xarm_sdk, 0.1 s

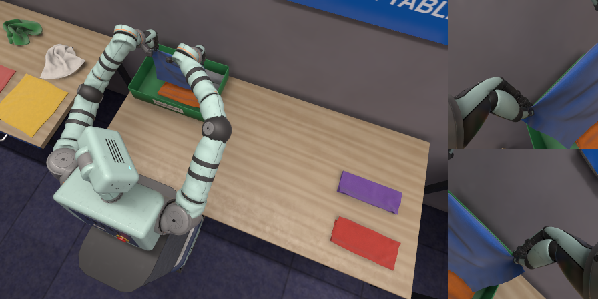R 697 -29 277, 13 0 -99, 99 1 13, 0, tips 13 33 105, 21 38 104, 3 39 106. L 695 176 278, 14 0 -99, -99 -1 -14, 0, tips 13 -29 105, 17 -39 104, 5 -39 106. Base. Camera 92 -384 1122, 32 13 -94, 38 -93 0
right.set_servo_cartesian([697.1, -28.6, 277.3, 172.5, -0.1, 90.7])
right.set_gripper_position(0)
right.move_thumb(13.0, 32.9, 104.9)
right.move_index(21.4, 38.4, 104.3)
right.move_middle(3.3, 39.3, 105.7)
left.set_servo_cartesian([694.8, 175.8, 277.8, -172.2, 0.1, -89.5])
left.set_gripper_position(0)
left.move_thumb(12.8, -29.4, 104.9)
left.move_index(17.3, -39.0, 104.4)
left.move_middle(4.8, -38.5, 105.7)
base.move(0.0, 0.0, 0.0)

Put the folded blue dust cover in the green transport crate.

right.set_servo_cartesian([712.9, -25.4, 257.7, 172.6, 0.0, 90.7])
right.move_thumb(14.2, 51.7, 97.0)
right.move_index(16.8, 30.2, 100.5)
right.move_middle(4.5, 32.9, 102.6)
left.set_servo_cartesian([709.7, 178.5, 259.0, -172.2, 0.1, -89.5])
left.move_thumb(14.8, -48.6, 97.7)
left.move_index(16.2, -28.6, 99.6)
left.move_middle(4.3, -32.2, 102.2)
base.move(0.1, 0.2, 0.0)
